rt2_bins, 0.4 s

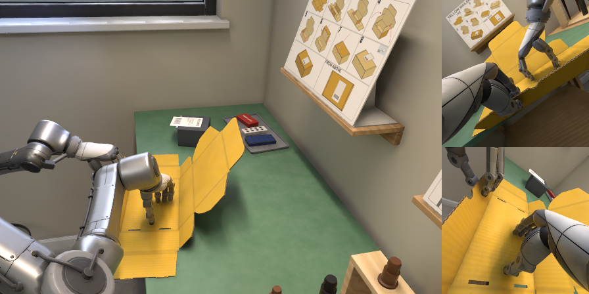R 531 6 819, 0 1 -100, 48 88 1, 74, tips 11 6 135, 24 94 137, 6 99 136, -11 105 131. L 445 123 851, 40 -9 -91, -89 20 -41, 0, tips 17 -41 134, 24 -54 134, 7 -55 136, -12 -55 133. Base. Camera 446 -803 1495, 28 82 -51, 95 -30 3

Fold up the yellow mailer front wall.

0 129 129 142 129 129 130 46 128 124 127 128 130 127 128 129 128 128 128 128 127 128 128 129 128 131 255 129 119 121 127 133 125 127 132 126 129 133 125 128 128 128
